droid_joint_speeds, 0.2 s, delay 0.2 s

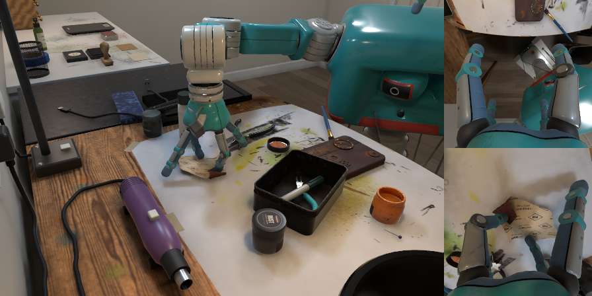R joints 92 71 -62 66 -86 98 -37, 599 -442 12, 3 3 -100, -61 -79 -5, 44, tips 0 -31 123, 92 0 112, 0 27 121, -89 0 114. L joints 147 23 -77 52 -52 112 -20, 417 -39 277, 0 0 -100, 0 -100 0, 126, tips 0 73 123, 73 0 123, 0 -73 123, -73 0 123. Torso joints 167. Camera 1125 -276 369, -83 -22 -52, -26 96 1

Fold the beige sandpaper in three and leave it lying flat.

[0.03, -0.04, -0.03, -0.05, -0.04, 0.04, -0.02, 0.68, 0.000, 0.005, -0.002, 0.000, 0.000, 0.000, 0.000, 0.000, 0.000, 0.000, 0.000, 0.000, 0.00, 0.00, 0.00, -0.01, 0.00, 0.00, 0.00, 0.00, 0.000, 0.000, 0.000, 0.000, 0.000, 0.000, 0.000, 0.000, 0.000, 0.000, 0.000, 0.000, 0.000]
